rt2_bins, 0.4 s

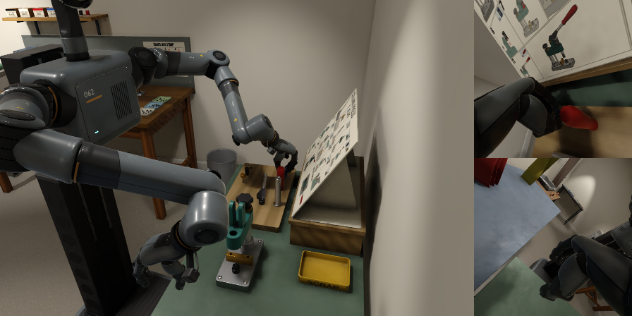R 499 -338 172, -9 11 -99, -98 -18 7, 56, tips 17 11 123, 27 83 125, 6 83 125, -13 40 67. L 569 337 78, -10 10 -99, -72 -70 0, 18, tips 17 -28 123, 25 -62 124, 6 -63 124, -13 -40 61. Base. Camera 865 -737 742, -36 80 -48, 92 39 -4

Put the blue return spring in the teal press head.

0 128 128 128 128 128 128 106 128 128 128 128 128 128 128 128 128 128 128 128 100 102 182 148 145 101 245 128 128 128 128 128 128 128 128 128 128 127 125 128 128 128
